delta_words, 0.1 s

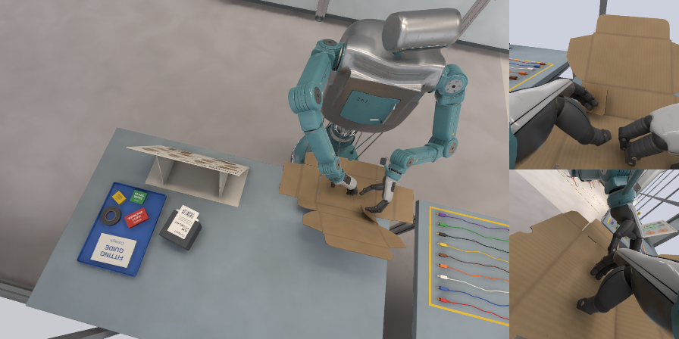R 416 1178 423, 0 100 0, 95 0 -32, 54, tips 15 12 125, 21 81 125, 4 82 125. L 503 1149 357, -69 70 -17, -24 0 97, 54, tips 15 -12 124, 21 -80 125, 4 -82 125. Base. Camera 2056, 3 92 40, 100 -3 0

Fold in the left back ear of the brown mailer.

R left 1 down 11 away 1 tipaway 0 open 2t500501499i500503500m500503501 L right 16 up 3 away 1 cw 4 tipleft 1 open 1t500500500i500499500m500500500 B500500500
